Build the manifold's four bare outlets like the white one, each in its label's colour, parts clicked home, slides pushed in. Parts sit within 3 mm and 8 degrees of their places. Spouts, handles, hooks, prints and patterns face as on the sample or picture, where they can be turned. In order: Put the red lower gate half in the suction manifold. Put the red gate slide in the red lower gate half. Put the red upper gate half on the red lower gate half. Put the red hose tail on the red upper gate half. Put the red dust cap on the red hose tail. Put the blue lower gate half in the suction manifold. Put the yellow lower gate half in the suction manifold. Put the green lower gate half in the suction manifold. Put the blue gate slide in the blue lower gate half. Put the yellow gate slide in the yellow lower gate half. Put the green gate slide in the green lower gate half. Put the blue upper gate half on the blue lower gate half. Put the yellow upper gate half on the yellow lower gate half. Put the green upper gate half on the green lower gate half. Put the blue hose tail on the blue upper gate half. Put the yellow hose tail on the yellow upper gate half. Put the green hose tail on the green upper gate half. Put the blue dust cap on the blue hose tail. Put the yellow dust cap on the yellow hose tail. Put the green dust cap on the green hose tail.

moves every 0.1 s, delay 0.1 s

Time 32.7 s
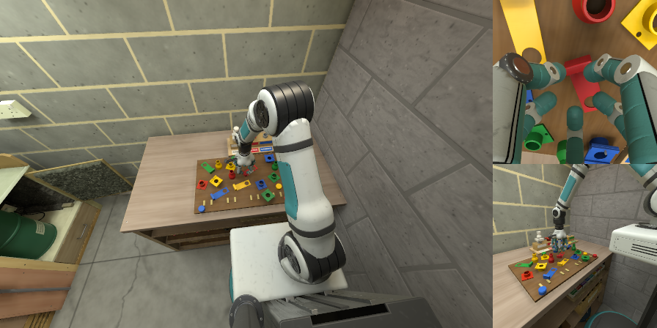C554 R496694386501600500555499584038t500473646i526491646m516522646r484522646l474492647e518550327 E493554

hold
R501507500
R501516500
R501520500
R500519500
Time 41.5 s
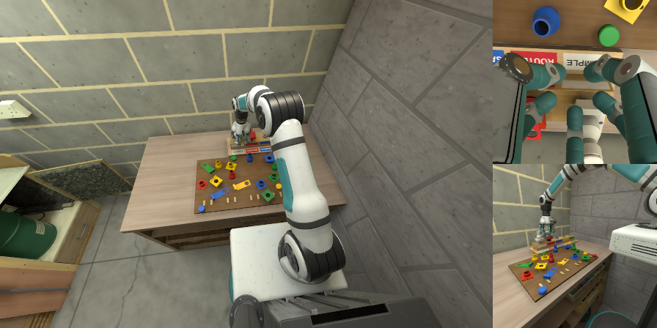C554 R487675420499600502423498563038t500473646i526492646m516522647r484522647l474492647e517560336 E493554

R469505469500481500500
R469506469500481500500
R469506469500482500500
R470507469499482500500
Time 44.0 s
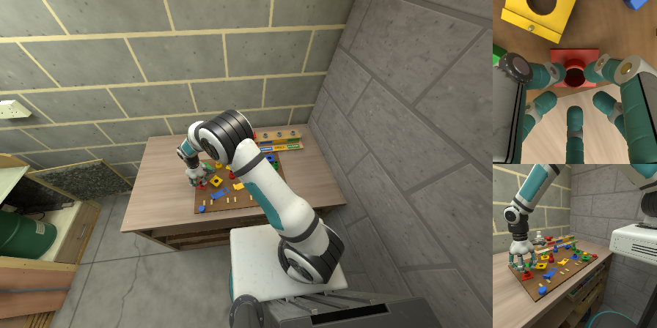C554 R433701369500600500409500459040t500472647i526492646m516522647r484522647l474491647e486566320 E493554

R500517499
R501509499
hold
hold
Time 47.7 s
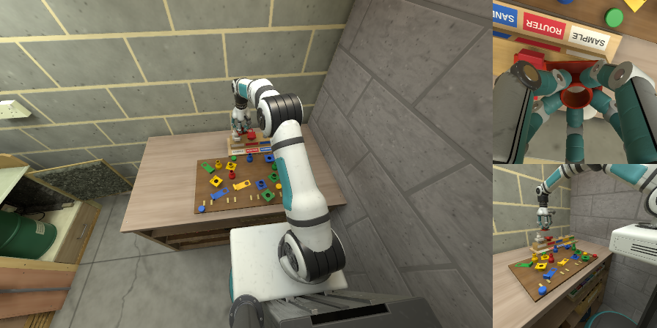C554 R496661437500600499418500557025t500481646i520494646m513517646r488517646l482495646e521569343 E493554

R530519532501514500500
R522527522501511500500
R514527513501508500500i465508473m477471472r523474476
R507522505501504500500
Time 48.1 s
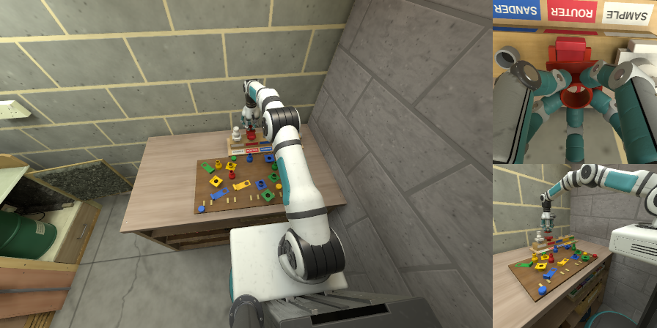C554 R506672448500600499430500571025t500481646i520494646m513517646r488517646l482495646e524584351 E493554

R503513501
hold
hold
hold
R501501499500503501500
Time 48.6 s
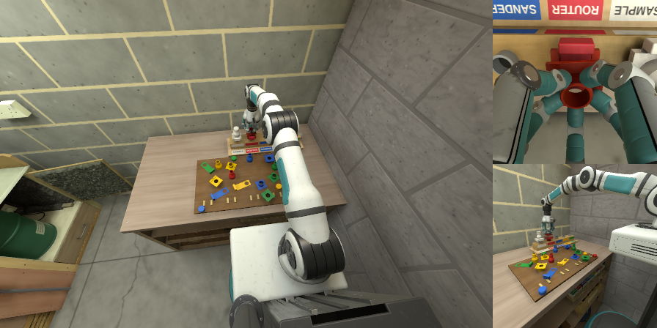C554 R506675449500600500430500572025t500481646i520494646m513517646r488517646l482495646e525586352 E493554

R502503499499505501500
R503507499
R502511499
R501510499
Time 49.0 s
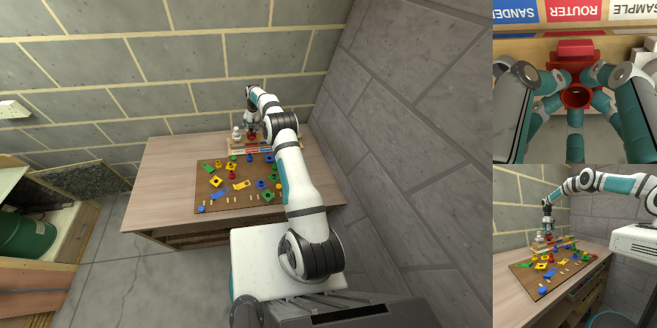C554 R506678449499600499434500575025t500481646i520494646m513517646r488517646l482495646e525588352 E493554

R501508499
R501504499t501524484i465509473m476472472r522473476l533509475
hold
hold
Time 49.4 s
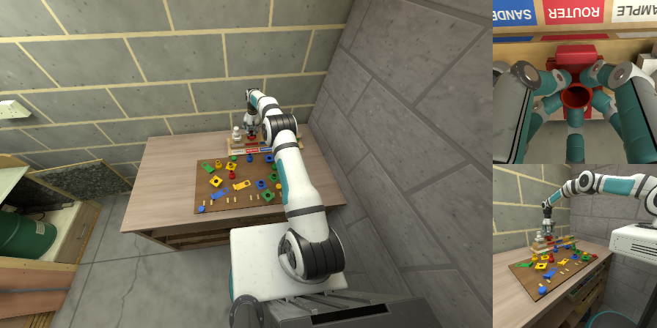C554 R506681449499600499434500575025t500481646i520494646m513517646r488517646l482495646e525590353 E493554

hold
hold
R501504499
R501508498
R501512498
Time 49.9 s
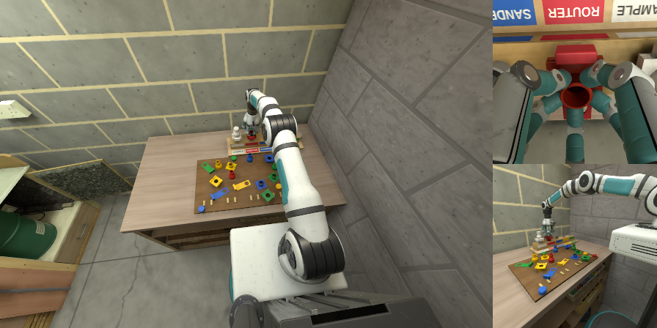C554 R506682449499600499434500575025t500481646i520494646m513517646r488517646l482494646e525590353 E493554

R501517498
R501519498t500525484i467511475m479472475r520472475l533511474
R501521498
R501521498
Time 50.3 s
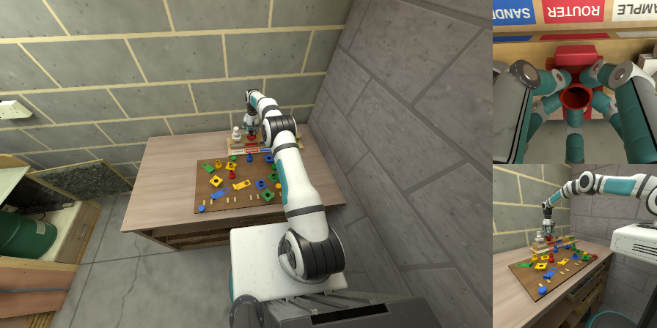C554 R506682450499600500433499575024t500481646i520494646m513517646r488516645l482494646e524592355 E493554

hold
R501514498
R501507498
R501502499
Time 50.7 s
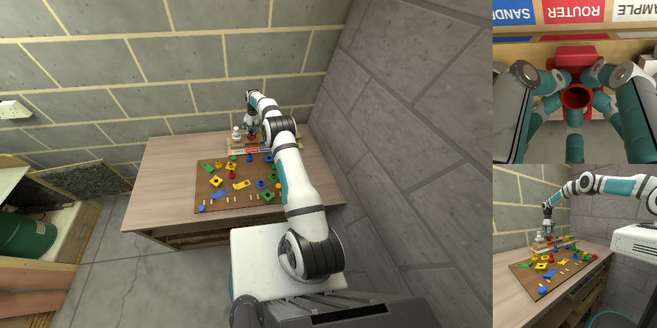C554 R506682450499600500433499575024t500481646i520494646m513517646r488516645l482495645e525591354 E493554

R501498499
R501498498
R501498498
hold
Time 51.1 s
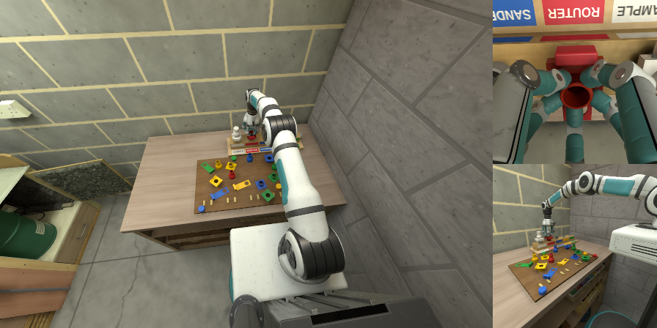C554 R506682449499600499433500575025t500481646i520494646m513517646r488516645l482495646e525590353 E493554

hold
hold
Rt500520488i473508482m483477482r516478483l526508482
R501498499t500507496i490503495m494492495r506492495l510503495
Rt500499500i500500501m500500501r500499500l501500500
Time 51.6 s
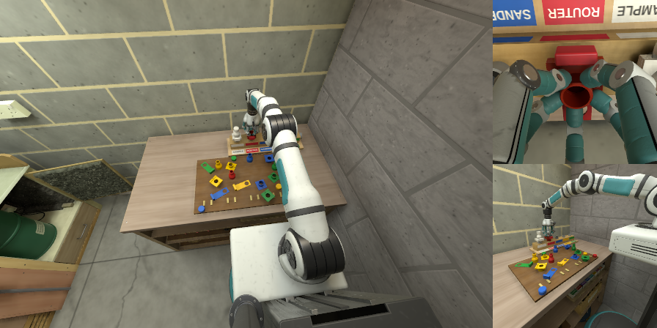C554 R506682449499600499433500575026t500480646i521494646m514517646r488517646l482494646e525590353 E493554

Ri501500500m500501500r500500499l499500500
Rr500500499
Rt500500499i500500499m500500499r500500499l500500499
Rt500498499i501500499m501501499r499501499l499500499
hold
Ri501500499l499500499
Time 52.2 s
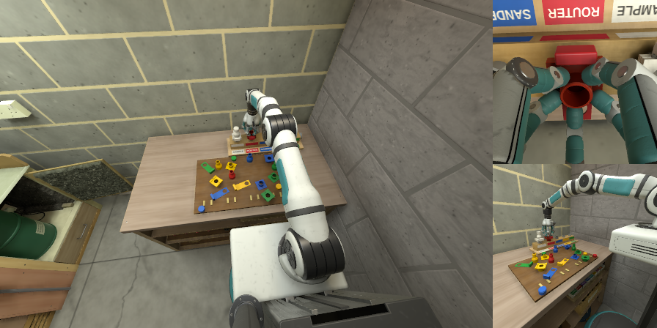C554 R506682449499600499433500575032t500476645i523493646m515519646r486519645l479494646e525590353 E493554

Ri501500500
R501497499r501499500
R501491499t500499501i500500501r500500501l498499501
R500485497i500499501m500501501r500501501
R496479487t500499501r499502501l498499501
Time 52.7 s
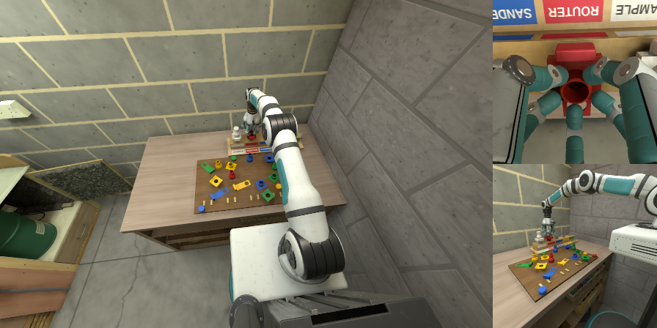C554 R506678448499600499434500575033t500476646i524493646m516520646r486519646l477493646e525588352 E493554

R491476476500499500500t500499500l498499501
R486481464500498500500t500499500r499501501
R482492455500498500500
R479499452500498500500
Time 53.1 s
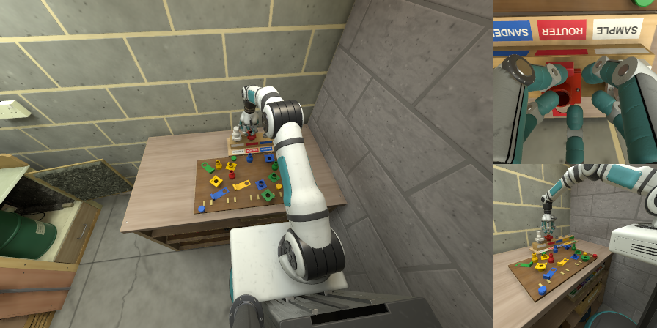C554 R500671434499600500432500573035t500474646i524492647m516521647r485521646l476492647e522568343 E493554

R480503452500497500500
R480507452499497500500
R480508452499498500500
R480510453500498500500
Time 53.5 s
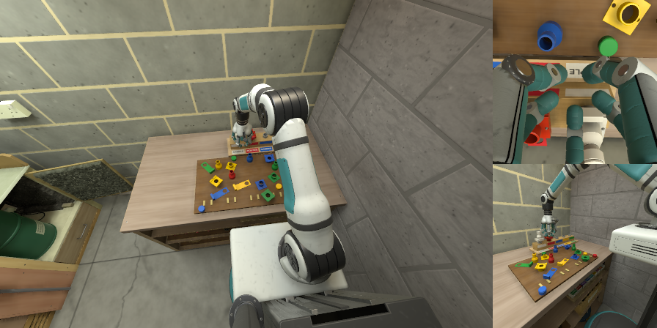C554 R490674413500600500429500571035t500474646i524492647m516521647r485521647l476492647e519556333 E493554

R481511453500497500500
R481513454500497500500
R481514456500498500500
R484515461499498500500
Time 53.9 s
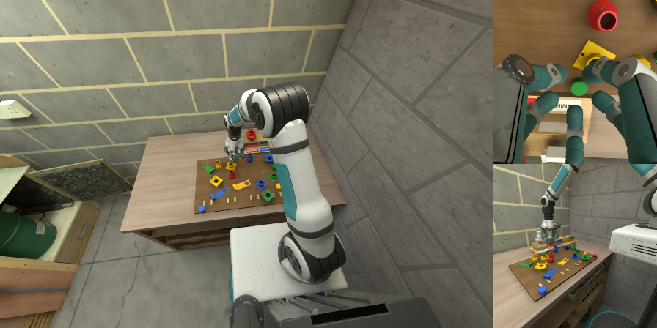C554 R481680394500600501426500568035t500474646i524492647m516521647r485521647l476492647e514550325 E493554

R487515468
R492513479500499500500
R496510488
R499505495
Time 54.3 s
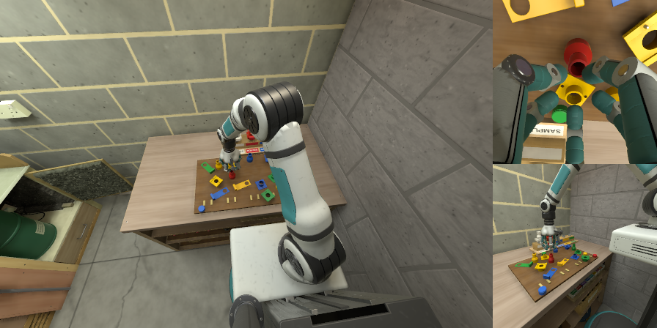C554 R477687384500600501425500566035t500474646i524492647m516521647r485521647l476492647e511549323 E493554

R501501498
hold
hold
R501510499500499501500
R500521499
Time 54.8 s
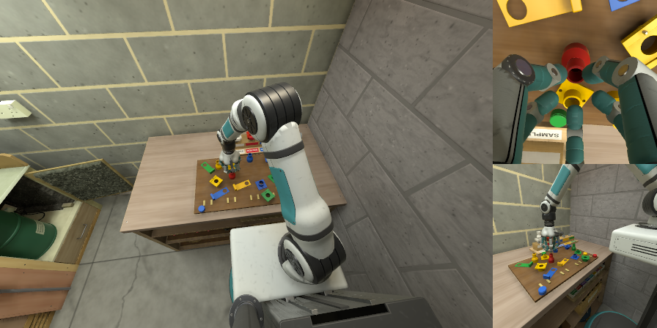C554 R477689383500600500425500566035t500474646i524492647m516521647r485521647l476492647e510551324 E493554

R500524500
R501520499
R502516498
R502512499
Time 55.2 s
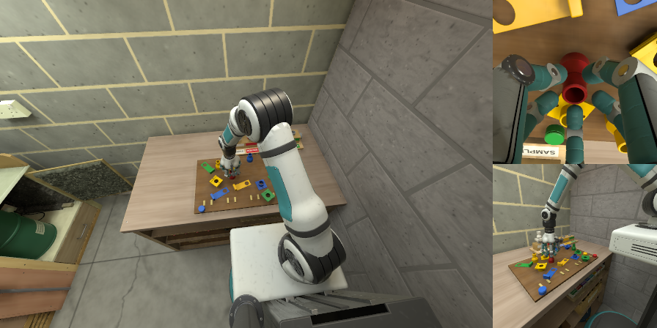C554 R477699383500600500425500566035t500474646i524492647m516521647r485521647l476492647e508556328 E493554

R501507500
hold
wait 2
Rt500503500i497501500m497497500r502497500l504501500
R501499499t500505500i495502500m497496500r503496500l505502500
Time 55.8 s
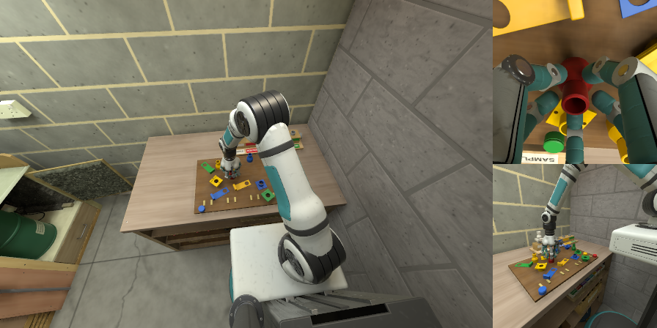C554 R477701383500600500425500566035t500474646i524492647m516521647r485521647l476492647e507557329 E493554

Rm497496500r503496500l505502500
Rt500505500i495502500m497496500r503496500l506502500
Rt500505500i495502500m497496500r503496500l506502500
Ri495501500m496496500r503496500l506502500
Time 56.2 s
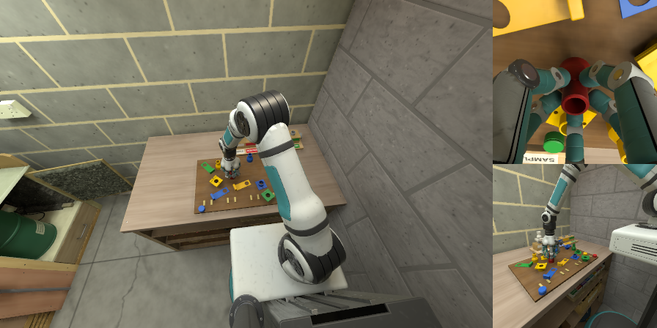C554 R477701383500600500425500566024t500480646i519494647m512516647r488516647l482494647e507557329 E493554

Rt500501500i499500499m499499499r503495499l501500499
Rt500507496i489503494m493490494r507491494l512503493
Rt500515491i478507486m487482486r513482486l523507485
Rt500521487i471510479m482476479r517477479l530510478
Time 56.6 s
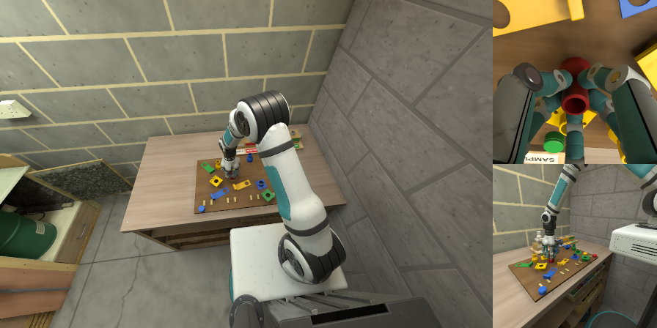C554 R477701383500600500425500566018t500483646i517494647m511514647r490514647l484495647e507557329 E493554

R501494499l528510479
R501487499m483477481r516478481
R503476503i472509480l528509480
R506464510
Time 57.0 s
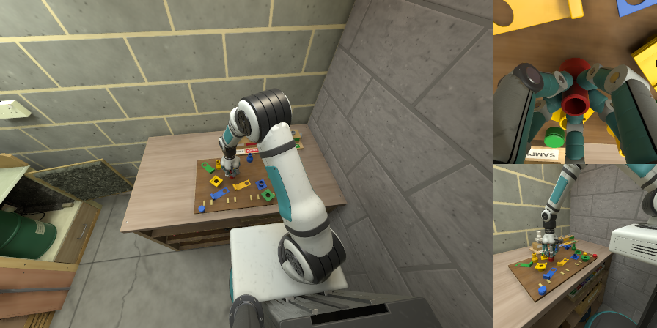C554 R477695384500600500425499566017t500483646i516495646m510513646r490513646l485495646e509554326 E493554

R510459520500501500500
R515461530
R519467538500501499500
R520472543500502500500
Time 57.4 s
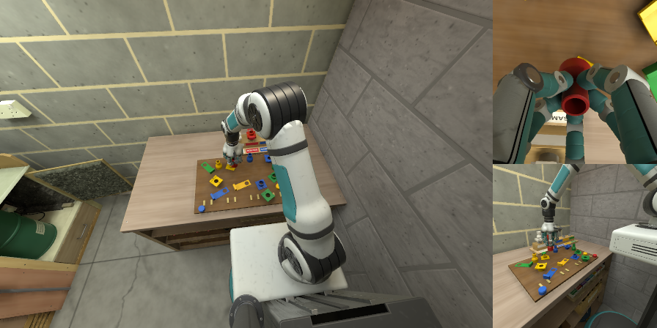C554 R483679397500600500426500567017t500483646i516495646m510513646r490513646l485495646e515550326 E493554

R521476545500502500500
R522480546500502500500
R523483547500502500500
R523485547500502500500
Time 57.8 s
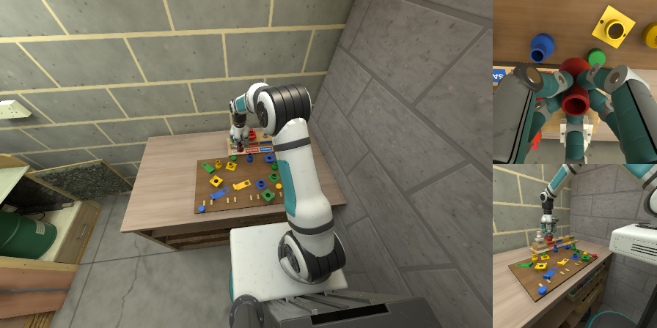C554 R492670417500600499428500569017t500483646i516495646m510513646r490513646l485495646e520556333 E493554

R523488547
R523490548501502500500
R522494546
R520497541501502500500
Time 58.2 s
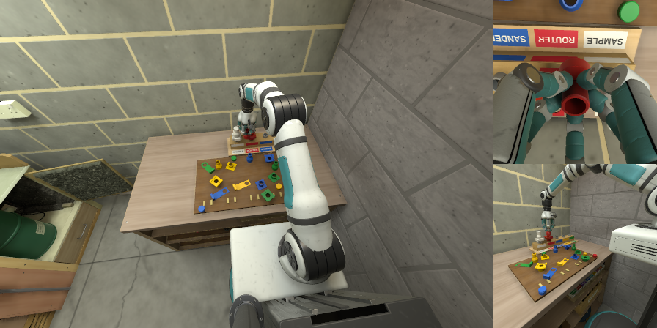C554 R501666439500600499429500571017t500483646i516495646m510513646r490513646l485495646e523570344 E493554

R515501531
R510504519
R505504509
R503502502
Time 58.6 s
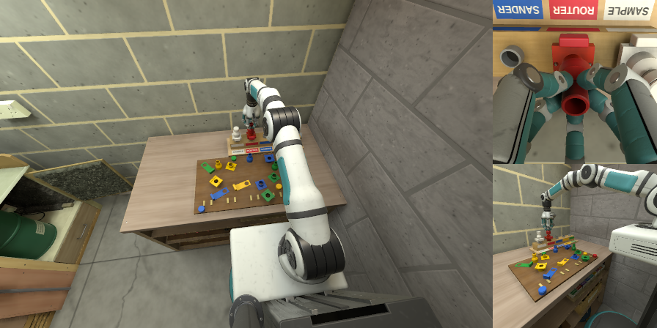C554 R506668448500600500430500572017t500483646i516495646m510513646r490513646l485495646e525583350 E493554

hold
R501498499
hold
R501500499
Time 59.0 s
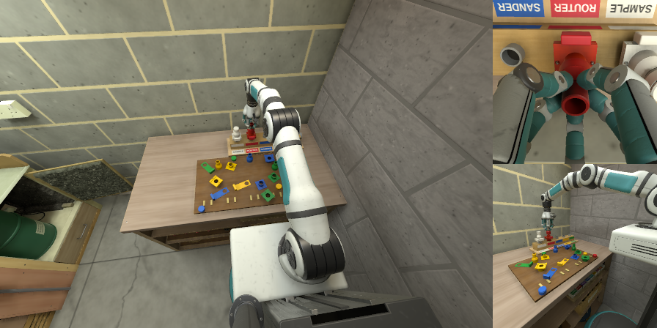C554 R506668449500600500430500572017t500483646i516495646m510513646r490513646l485495646e525583350 E493554

R501502500499500499500
R501506500
R501512499
R501512499
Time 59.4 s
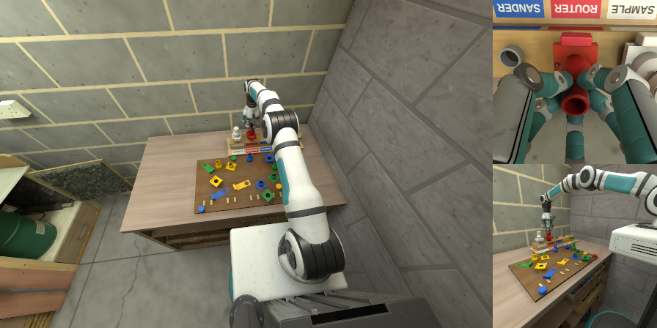C554 R506671449501600499430501572017t500483646i516495646m510513646r490513646l485495646e525586351 E493554

R502511499
R502508499
R501507498
R501503499
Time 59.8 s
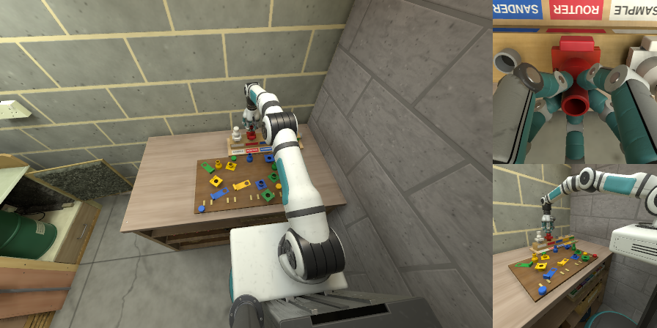C554 R506674449501600499430501572017t500483646i516495646m510513646r490513646l485495646e524587352 E493554

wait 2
R501507499
R501512499
R501516498
R502519498
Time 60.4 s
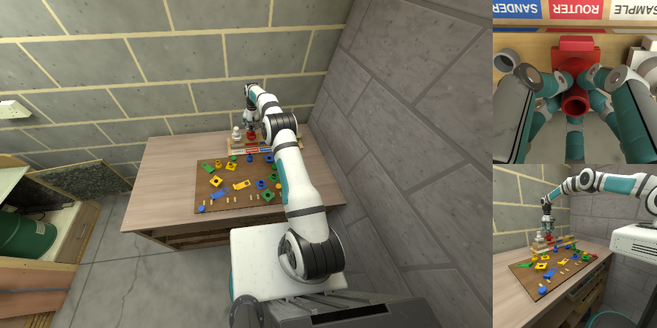C554 R506675450501600500430501572017t500483646i516495646m510513646r490513646l485495646e524589353 E493554

R501520499
R501520499
hold
hold
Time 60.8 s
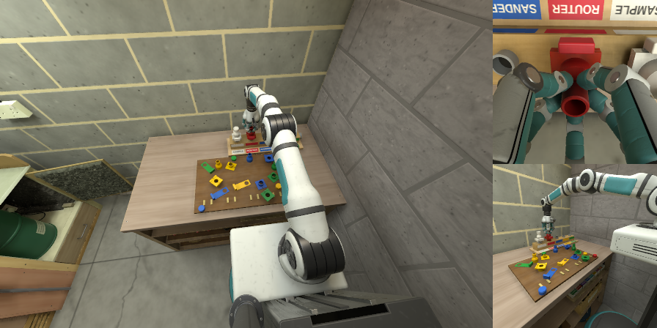C554 R506676451500600500430500572017t500483646i516494646m510513646r491513646l485495646e524589354 E493554

R501514499
R501507499
R501502499499500500500
R501498499
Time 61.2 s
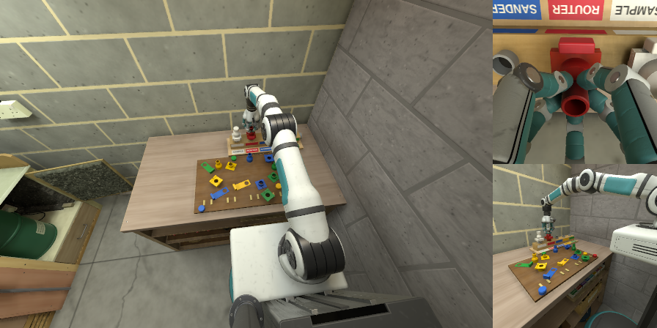C554 R506675450501600499430501572017t500483646i516494646m510513646r491513646l485495646e524589353 E493554

R501498499
R501498499
hold
hold
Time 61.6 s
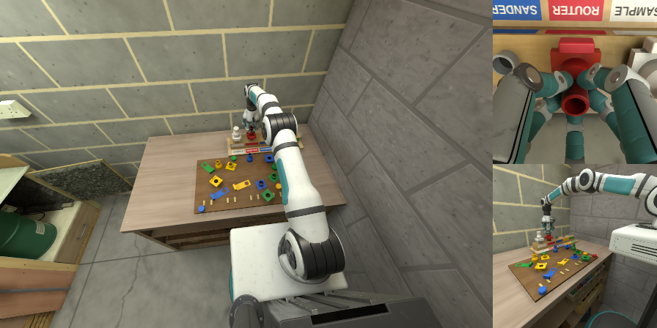C554 R506675449501600499430501572017t500483646i516494646m510513646r491513646l485495646e524588352 E493554

Rt500510494i485505491m491488491r509488491l515505491
Rt500499500i499500500m500499500r500499500l501500500
R501498499i501500500m500501500r500501500l499500500
hold
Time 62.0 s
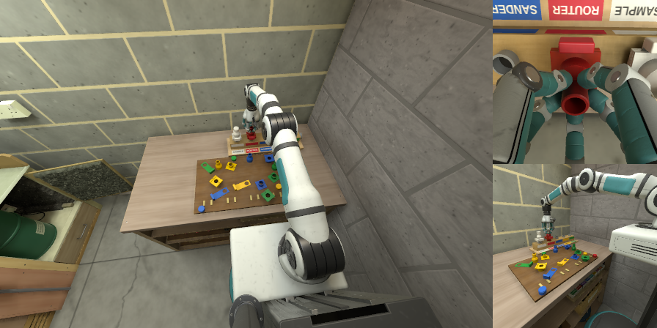C554 R506675449501600499430501572021t500481647i518494647m512515647r489514646l483494647e524588352 E493554

Rt500500499i500500499m500500499r500500499l500500499
Ri500500499m500500499r500500499l500500499
Rt500496499i504499499m503504499r497504499l496499499
Rt500491500i509498500m505508500r494508500l490497500
Rt500489501i509497500m506509501r494509501l489497500
Rt500494501i506498501m504506501l492498501
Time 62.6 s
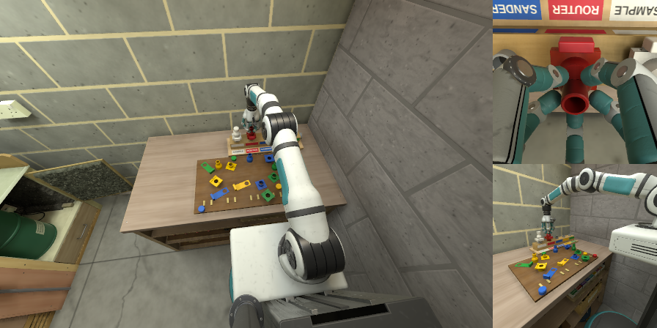C554 R506675449501600499430501572037t500472646i525492646m516521646r485521646l475492646e524588352 E493554

Rr498503501
Rm500501500l499500500
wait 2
R501494499
R501487499
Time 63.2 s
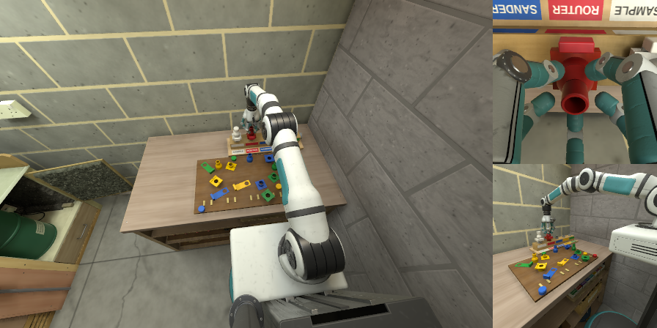C554 R506674449501600499430501572043t500470647i528491647m517524646r483524647l472491646e524587352 E493554

R503479494
R507472487500499500500
R512474478500498500500
R516487469500497500500
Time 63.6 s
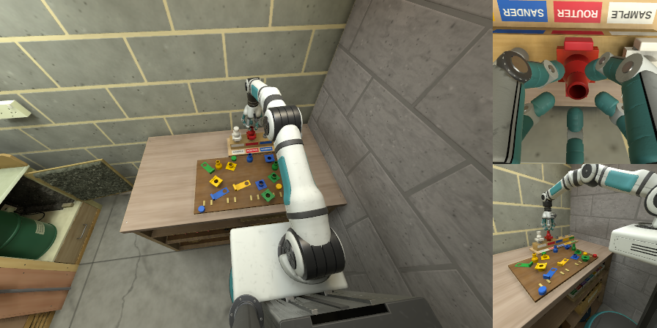C554 R509664444501600499429501571043t500470647i528491647m517524646r483524647l472491646e526575347 E493554

R518498463500497500500
R520503458500497500500
R522505454499497500500
R524507453499496500500
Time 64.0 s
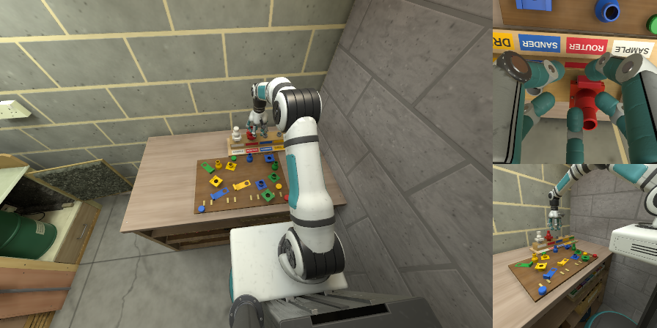C554 R517665426501600500426501567043t500470647i528491647m517524646r483524647l472491646e530557336 E493554

R523509453500496500500
R523511453500496500500
R523511453499496500500
R522512454499496500500
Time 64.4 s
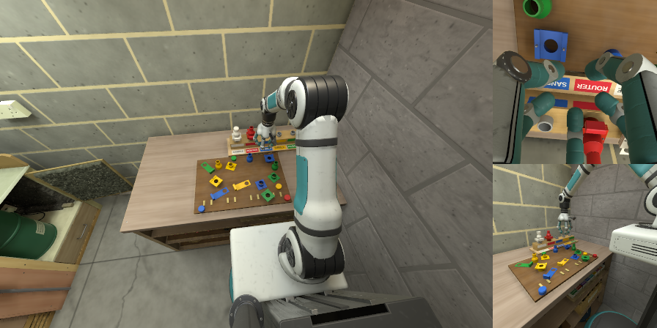C554 R527670406500600500422500562043t500470647i528491647m517524646r483524647l472491646e535545325 E493554

R522513454500497500500
R523513454500497500500
R522513455499496500500
R522514455499496500500
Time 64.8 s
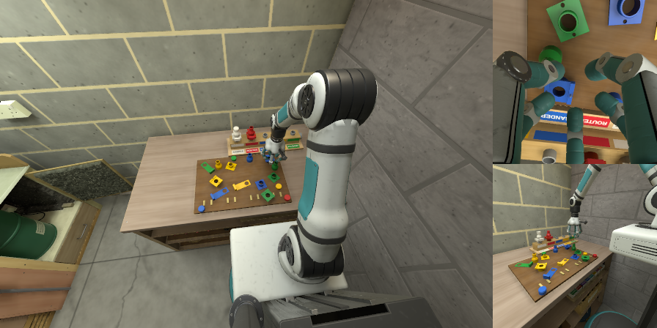C554 R536676386500600500418500558043t500470647i528491647m517524646r483524647l472491646e539539317 E493554

R522515455500497500500
R522516455500497500500
R522517455500496500500
R521517456500496500500
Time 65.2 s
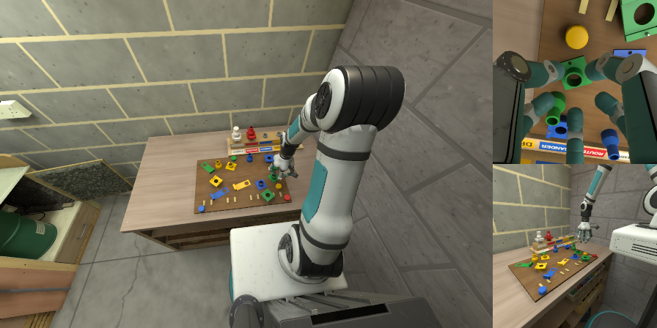C554 R545684366500600500415500553043t500470647i528491647m517524646r483524647l472491646e543536311 E493554

R520518457500497500500
R518518462500497500500
R515516469500497500500
R510513479
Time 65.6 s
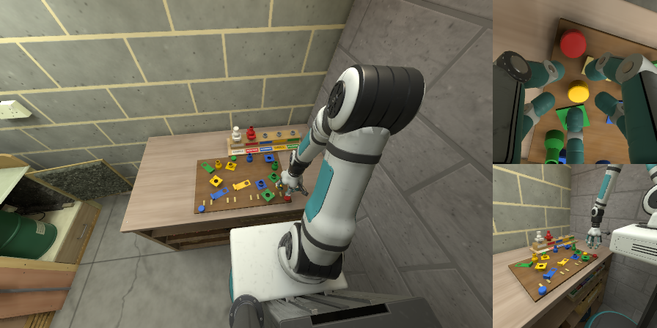C554 R553692350499600501413499549043t500470647i528491647m517524646r483524647l472491646e547535311 E493554

R506510488499499499500
R503505495
R501501499500500500500
hold
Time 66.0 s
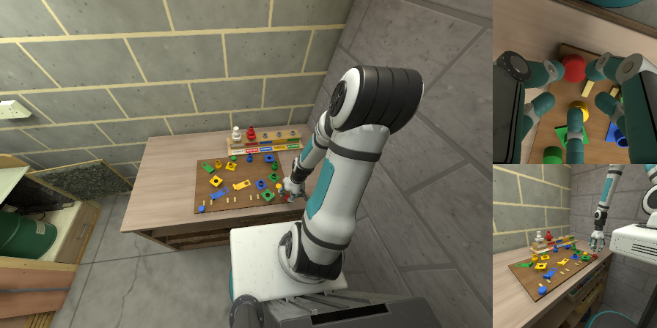C554 R555695347500600500412500548043t500470647i528491647m517524646r483524647l472491646e548537312 E493554

hold
R501508500
R501516501
R501519501
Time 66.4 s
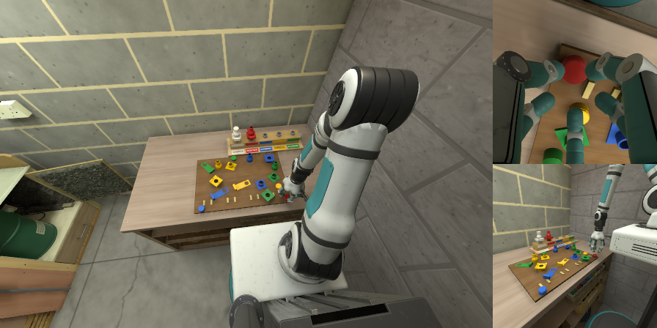C554 R555698348500600500413500548043t500470647i528491647m517524646r483524647l472491646e549539316 E493554

R501519500
R501520499
R500519499
R500511499
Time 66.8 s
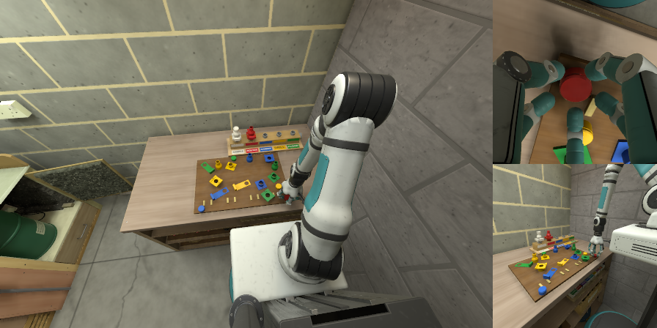C554 R555707348500600500413500548043t500470647i528491647m517524646r483524647l472491646e551545325 E493554

hold
R501499499
hold
Rt500502500i498501500m499499500r501498500l501500500
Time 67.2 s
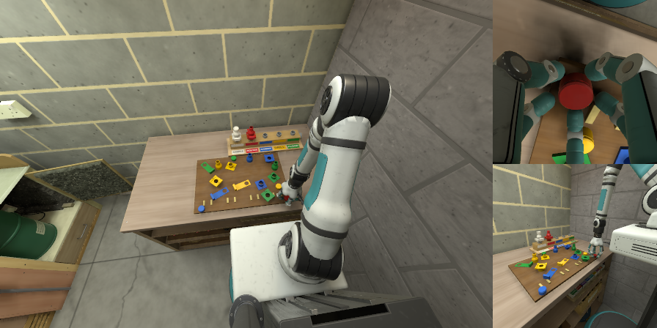C554 R555708348500600500413500548043t500471647i528491647m517524646r483524647l472491646e551546326 E493554

Rt500505500i495502500m497496500r503496500l504501500
Rt500505500r503496500
Rt500505500i495502500m497496500r503496500l504501500
Rt500505500i495502500m497496500r503495500l505501500
Rt500505500i495502500m497496500r503495500l504501500
